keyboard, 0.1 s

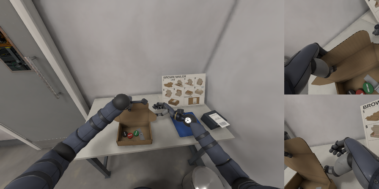R 88 507 437, -88 46 10, -1 -22 97, 43, tips 15 19 125, 21 77 125, 4 77 125, -12 77 122, -28 80 109. L -81 470 422, -1 99 11, 6 11 -99, 0, tips 15 -36 124, 23 -48 124, 4 -49 125, -12 -49 122, -28 -50 110. Base. Camera 1456, 0 64 77, 100 0 0

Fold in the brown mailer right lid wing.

R> a8 s4 z3 thumb 0 -1 0
